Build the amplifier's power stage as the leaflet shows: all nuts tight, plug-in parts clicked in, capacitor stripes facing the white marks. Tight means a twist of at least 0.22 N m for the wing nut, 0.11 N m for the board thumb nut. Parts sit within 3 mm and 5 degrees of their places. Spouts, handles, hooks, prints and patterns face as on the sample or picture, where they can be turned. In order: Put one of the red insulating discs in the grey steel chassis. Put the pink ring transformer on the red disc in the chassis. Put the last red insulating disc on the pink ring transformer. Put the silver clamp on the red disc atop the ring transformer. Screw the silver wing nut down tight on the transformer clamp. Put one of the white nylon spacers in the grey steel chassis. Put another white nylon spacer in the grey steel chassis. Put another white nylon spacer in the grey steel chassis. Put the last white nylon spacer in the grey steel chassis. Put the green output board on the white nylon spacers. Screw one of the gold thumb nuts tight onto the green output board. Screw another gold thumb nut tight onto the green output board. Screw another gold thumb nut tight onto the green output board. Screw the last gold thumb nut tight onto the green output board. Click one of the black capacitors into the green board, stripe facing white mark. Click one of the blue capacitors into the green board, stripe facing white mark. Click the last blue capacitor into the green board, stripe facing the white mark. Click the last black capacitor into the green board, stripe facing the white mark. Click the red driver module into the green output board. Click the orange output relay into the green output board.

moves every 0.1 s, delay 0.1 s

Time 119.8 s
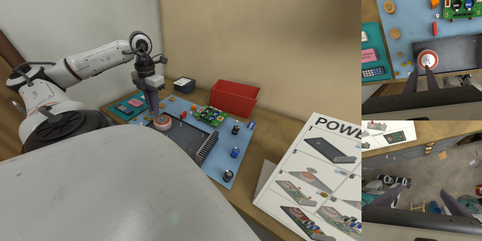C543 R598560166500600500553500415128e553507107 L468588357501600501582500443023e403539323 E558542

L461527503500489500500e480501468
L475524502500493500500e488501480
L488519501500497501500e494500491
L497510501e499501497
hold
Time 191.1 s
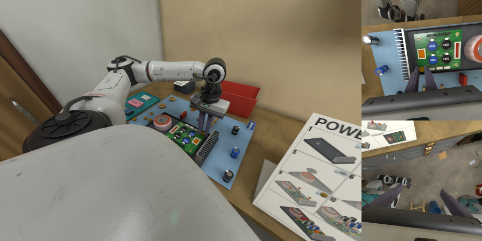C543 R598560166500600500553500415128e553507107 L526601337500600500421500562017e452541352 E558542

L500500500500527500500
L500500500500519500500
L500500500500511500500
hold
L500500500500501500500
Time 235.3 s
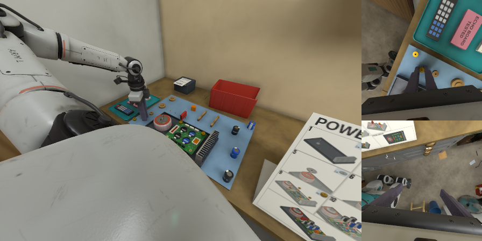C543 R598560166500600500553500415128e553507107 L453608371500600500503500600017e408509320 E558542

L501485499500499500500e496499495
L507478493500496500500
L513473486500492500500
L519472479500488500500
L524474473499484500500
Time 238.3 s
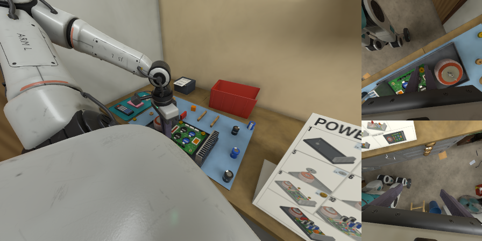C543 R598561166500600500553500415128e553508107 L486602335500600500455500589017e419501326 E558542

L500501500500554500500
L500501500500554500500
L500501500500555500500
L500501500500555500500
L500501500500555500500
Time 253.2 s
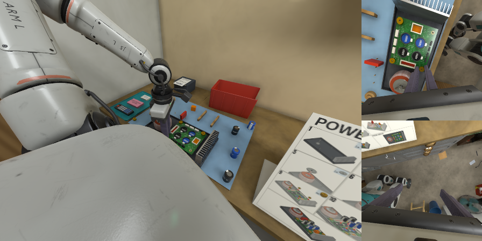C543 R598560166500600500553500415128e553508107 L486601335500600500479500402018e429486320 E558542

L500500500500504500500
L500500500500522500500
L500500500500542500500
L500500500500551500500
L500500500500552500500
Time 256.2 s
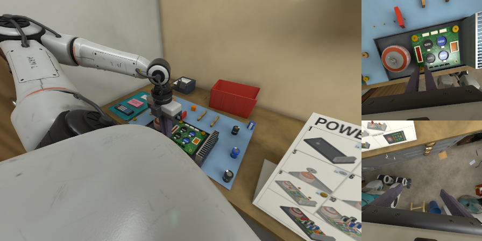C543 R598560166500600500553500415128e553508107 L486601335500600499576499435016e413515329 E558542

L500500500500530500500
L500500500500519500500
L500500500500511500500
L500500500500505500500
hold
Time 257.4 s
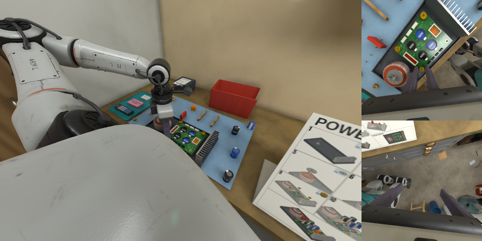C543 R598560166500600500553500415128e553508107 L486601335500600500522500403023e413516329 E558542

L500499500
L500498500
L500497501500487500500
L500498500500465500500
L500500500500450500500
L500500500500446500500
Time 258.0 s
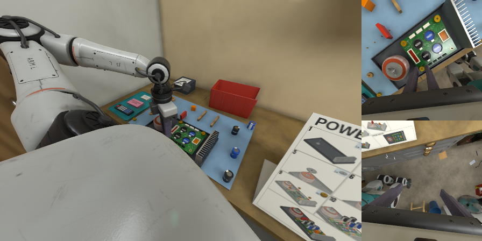C543 R598560166500600500553500415128e553508107 L486600335500600500554500416023e413516329 E558542

L500500500500445500500
L500500500500445500500
L500500500500445500500
L500501500500445500500
L500502500500445500500
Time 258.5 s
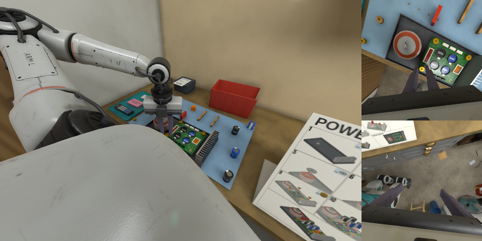C543 R598560166500600500553500415128e553508107 L486600335500600500600500505023e414513328 E558542

L500502500500445500500
L500500500500445499500
L500499500500445500500
L500499500500445500500
L500499500500445500500
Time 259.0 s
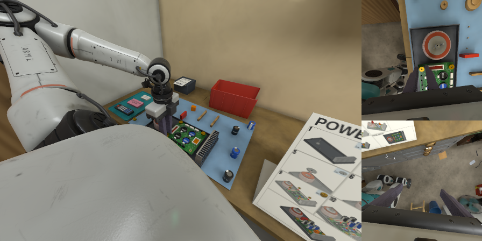C543 R598560166500600500553500415128e553508107 L486600335500600500546500589023e415509328 E558542

L500499500500445500500
L500499500500445500500
L500500500500445500500
L500500500501446500500
L500500500501446500500
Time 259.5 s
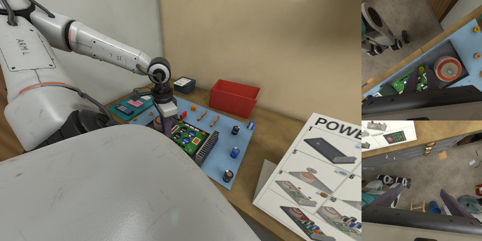C543 R598560166500600500553500415128e553508107 L486600335500600500446500584023e417504326 E558542

L500500500500445499500
L500500500500445499500
L500500500500445500500
L500500499500445500500
L500501500500445500500
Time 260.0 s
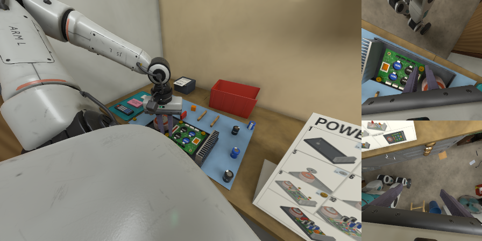C543 R598560166500600500553500415128e553508107 L486600335500600500400500496023e420497324 E558542

L500501500500445500500
L500501500500445500500
L500501500500445500500
L500501500500445500500
L500501500500458500500
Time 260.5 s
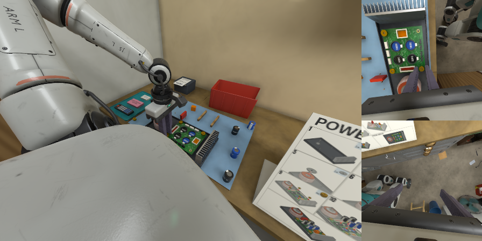C543 R598560166500600500553500415128e553508107 L486601335500600500454500411023e427488321 E558542

L500501500500480500500
hold
hold
L500499500500500500477
hold
hold
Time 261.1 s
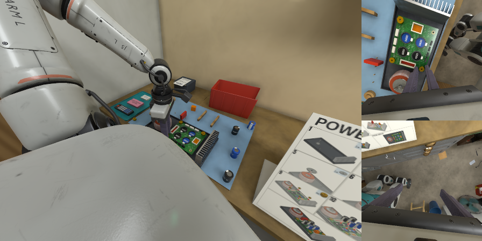C543 R598560166500600500553500415128e553508107 L486601335500600500481500402023e431484319 E558542

hold
hold
hold
L500500500500513500500
L500500500500535500500
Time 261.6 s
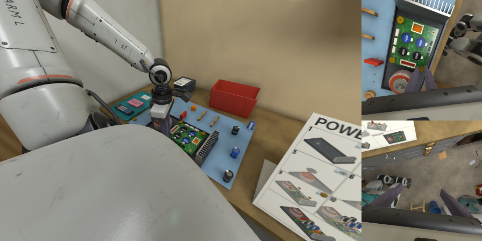C543 R598560166500600500553500415128e553508107 L486601335500600500481500402017e431484319 E558542

L500500500500550500500
L500501500500554500500
L500501500499555500500
L500501500499555500500
L500501500500555500500
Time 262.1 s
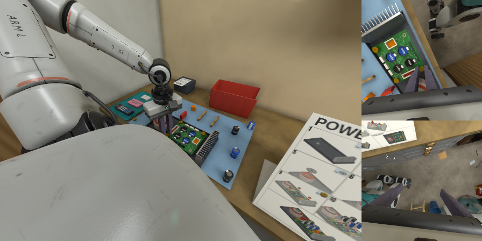C543 R598560166500600500553500415128e553508107 L486601335500600500418500443017e424492323 E558542

L500501500500555500500
L500501499500555500500
L499501499500554500500
L499500499500554500500
L499500500499555501500
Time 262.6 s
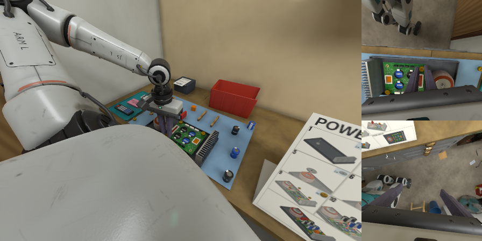C543 R598560166500600500553500415128e553508107 L486601335500600500409500542017e419501325 E558542

L499500500500555501500
L499500500500555500500
L499500500500555500500
L499500500500555501500
L499500500500555501500
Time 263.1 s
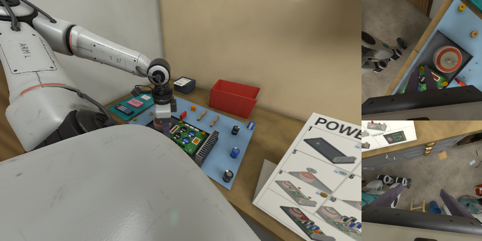C543 R598560166500600500553500415128e553508107 L486601335500600500501500600017e416507327 E558542

L499501500500555500500
L499501501500555500500
L499500501500555500500
L499500501500555500500
L499500501501555500500
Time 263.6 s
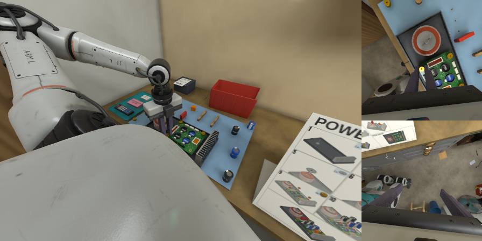C543 R598560166500600500553500415128e553508107 L486601335500600500587500549017e414511328 E558542

L499500501501555500500
L500501499500555500500
L499501499500549501500
L499501500500537501500
L499501500500526500500
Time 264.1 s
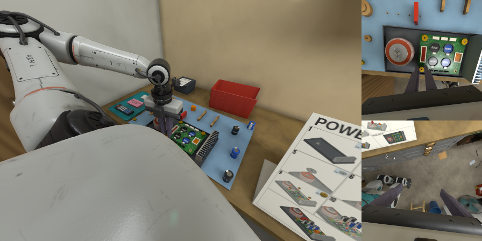C543 R598560166500600500553500415128e553508107 L486601335500600500588500453016e413514329 E558542

L499501500500516500500
L499500500500509500500
hold
hold
L499500500500501501510
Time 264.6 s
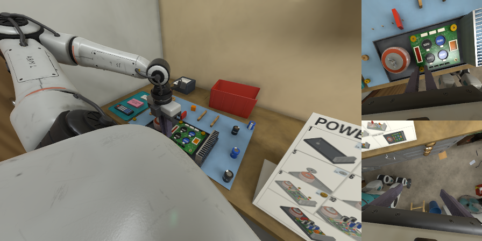C543 R598560166500600500553500415128e553508107 L486601335501600500573500432016e413514328 E558542

hold
hold
hold
hold
hold
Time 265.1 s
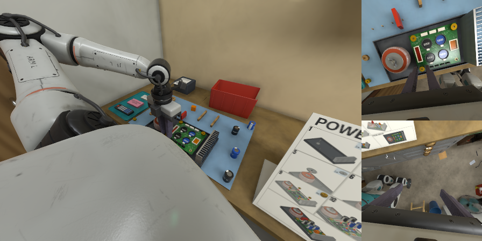C543 R598560166500600500553500415128e553508107 L485601335500600500572500431026e413515329 E558542

L501492500
L499484501
L494480504500495500500
L488481508500489500500
L483487512500486500500
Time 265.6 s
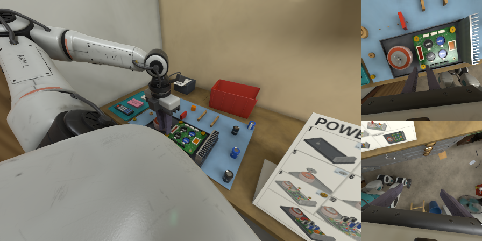C543 R598560166500600500553500415128e553508107 L484594336500600500576500435026e411513326 E558542

L480494515500483500500
L479498515500482500500
L479499515500482500503
L479499515500482500500
L478499515500483500500
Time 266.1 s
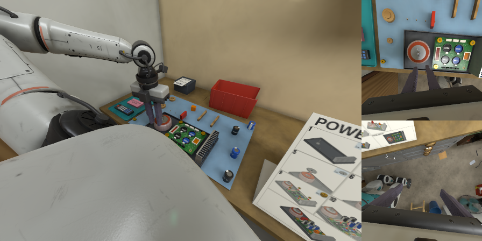C543 R598560166500600500553500415128e553508107 L473591344500600500593500463026e406507316 E558542

L479500515500483500500
L479501515500482501500
L479502515500482501500
L479504515501482500500
L479506515501482500500
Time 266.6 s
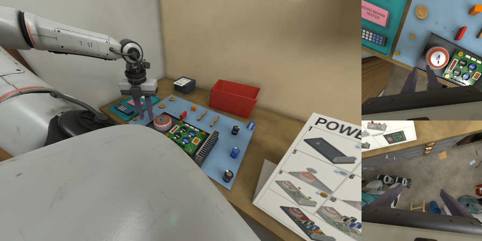C543 R598560166500600500553500415128e553508107 L462592352500600499600500492029e404503309 E558542

L478507515500483501500
L479508516500483501500
L479508516500482500500
L479508515501482500500
L479508515501483500500
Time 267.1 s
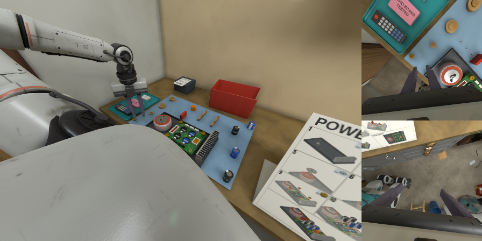C543 R598560166500600500553500415128e553508107 L451596360500600499596500526029e404502308 E558542

L479509515500483500500
L480510514500483501500
L486512510500488501500
L493512505501494500500
L497508502501497500500
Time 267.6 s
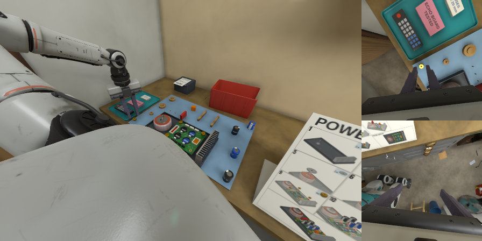C543 R598560166500600500553500415128e553508107 L440602368500600500584500555029e404503310 E558542

hold
hold
hold
L501503499500494500500
L501506499499488500500
L501509500499491500500
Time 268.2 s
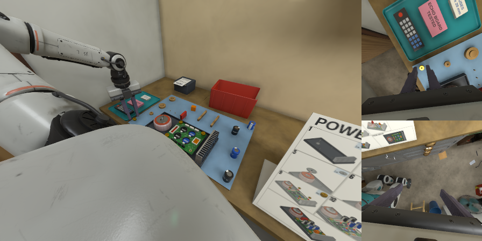C543 R598560166500600500553500415128e553508107 L440604368500600500581500559029e404503310 E558542

L501510500
L500508500
L500506500
L500504500
hold
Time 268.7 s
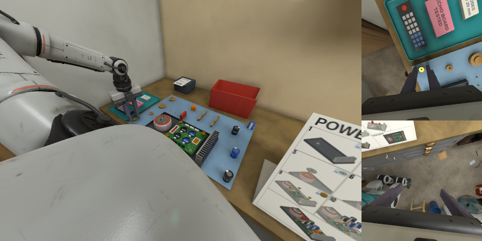C543 R598560166500600500553500415128e553508107 L440608368500600500576500565029e405504313 E558542

hold
L500500500500500500470
hold
hold
hold
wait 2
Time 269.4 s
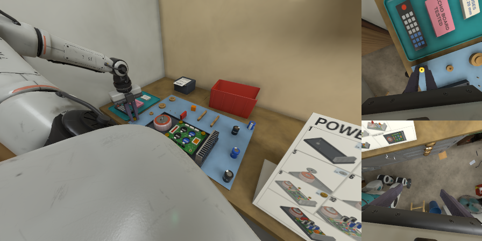C543 R598560166500600500553500415128e553508107 L440609368500600500576500565018e405504313 E558542

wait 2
L500493500
L501485499
L510479494500496500500
L522475487500491500500
L534476481500487500500
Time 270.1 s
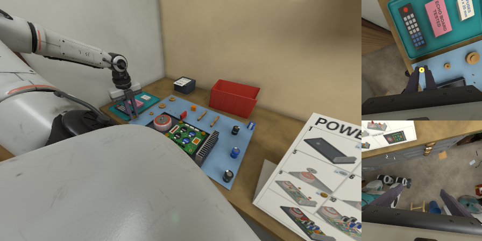C543 R598560166500600500553500415128e554508107 L442603367500600500574500567017e405502310 E558542

L541478477500484500500
L544480475500482500500
L544481475499482499500
L545483474499482499500e508497509
L546485474500482499500e507503514
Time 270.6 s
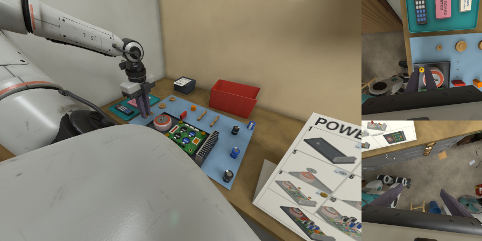C543 R598560166500600500553500415128e553507107 L463591355499600500551500586017e411494310 E558542

L546495474500482499500
L547505474499481499500
L548509474499481499500
L548510473500481498500e537492525
L545510470500481498500e542488519
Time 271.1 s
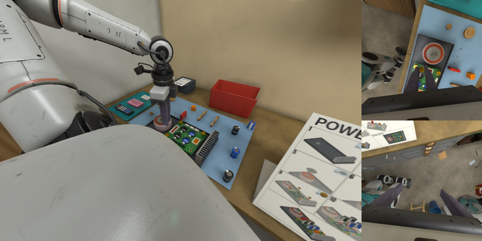C543 R598560166500600500553500415128e553507107 L488589340498600500518500598017e422493322 E558542

L541509466499481499500e545486514
L535509461499482499500e538494515
L527509460500484498500e530502515
L516512471499490498500e522504512
L508513485499495499500e514506510
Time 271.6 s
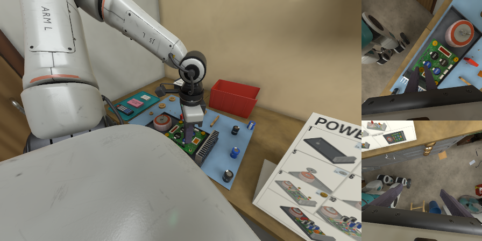C543 R598560166500600500553500415128e553507107 L508594320499600501485499599017e445488330 E558542

L504509495
hold
hold
hold
hold
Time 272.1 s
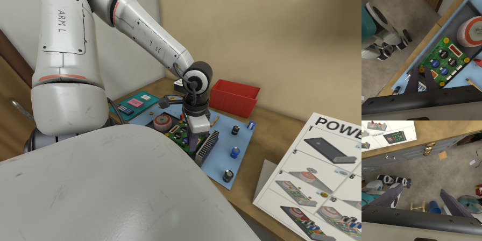C543 R598560166500600500553500415128e553507107 L510598316500600500480500598017e450489333 E558542

hold
L500500501
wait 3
L500503500
L500506500
L500507500
L500508500
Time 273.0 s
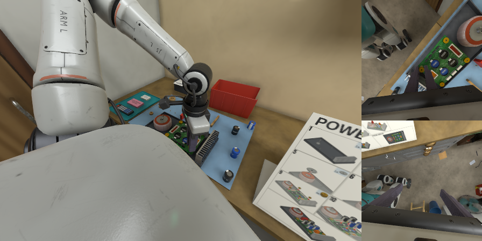C543 R598560166500600500553500415128e553507107 L510598317500600500480500598017e451489333 E558542

L500507500
L500506500
L500504500
hold
hold
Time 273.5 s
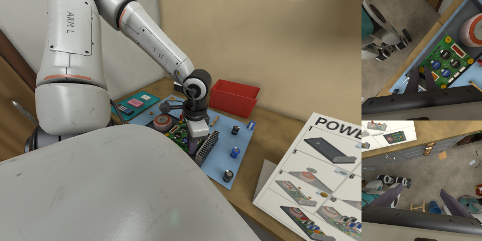C543 R598560166500600500553500415128e553508107 L510602316500600500480500598017e453490334 E558542

L500501500500522499500
L500501500500544499500
L500501501500553500500
L500501501500554500500
L500501501500554500500
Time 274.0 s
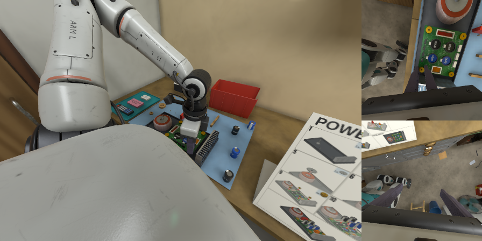C543 R598560166500600500553500415128e553508107 L510602316500600500542500591017e450495337 E558542

L500501501500554500500
L500501501500554500500
L500501501500553500500
L500501501500553500500
L500501501500554500500
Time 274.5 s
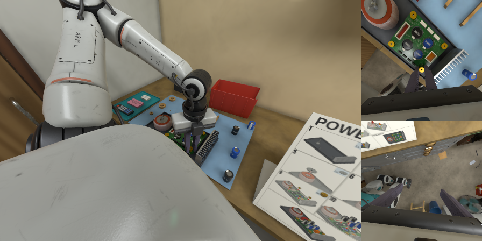C543 R598560166500600500553500415128e553508107 L510602316500600500599500514017e447502341 E558542

L500501502500554500500
L500501502500554500500
L500501502501554500500
L501501501501554500500
L501501501500554500500
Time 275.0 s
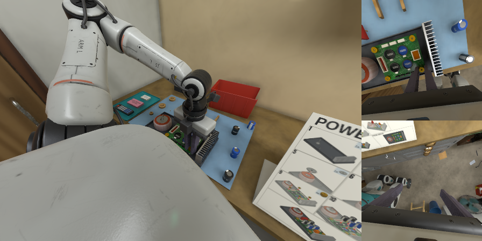C543 R598560166500600500553500415128e553507107 L510602316500600500564500423017e446506343 E558542

L501501501500552500500
L501501501500542499500
L501501501500531499500
L501501501500520500500
L501501501500512500500
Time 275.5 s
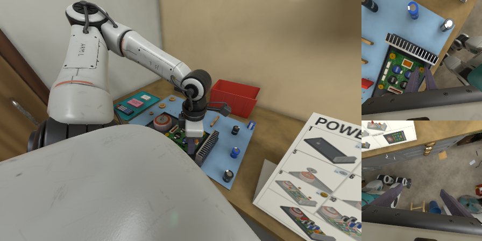C543 R598560166500600500553500415128e553507107 L510602316500600500496500400017e445509345 E558542

hold
hold
hold
L501501501500501500510
L501501501500501500506
hold
